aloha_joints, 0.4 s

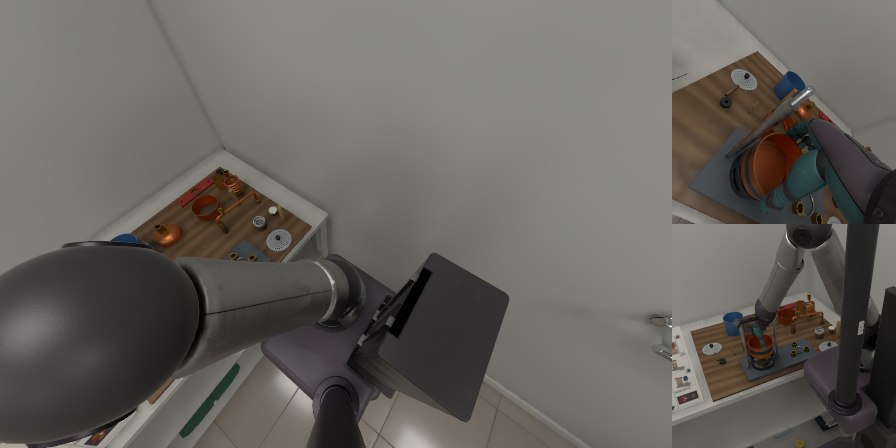R joints -76 29 -38 125 -59 11 100, 412 223 904, -1 -5 -100, 100 0 -1, 94, tips 15 -8 124, 21 100 125, 4 100 125, -13 95 122, -28 94 107. Torso joints 677. Base. Camera -19 101 1546, 30 -42 -86, -81 -58 0
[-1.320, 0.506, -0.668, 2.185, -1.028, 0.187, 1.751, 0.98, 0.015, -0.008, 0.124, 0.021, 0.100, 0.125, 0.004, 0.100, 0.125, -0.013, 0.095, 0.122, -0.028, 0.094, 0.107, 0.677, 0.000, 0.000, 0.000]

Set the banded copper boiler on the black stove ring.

[-1.322, 0.546, -0.674, 2.180, -1.025, 0.163, 1.766, 0.82, 0.015, 0.032, 0.126, 0.020, 0.077, 0.127, 0.005, 0.087, 0.125, -0.012, 0.091, 0.122, -0.028, 0.094, 0.107, 0.677, 0.000, 0.000, 0.000]
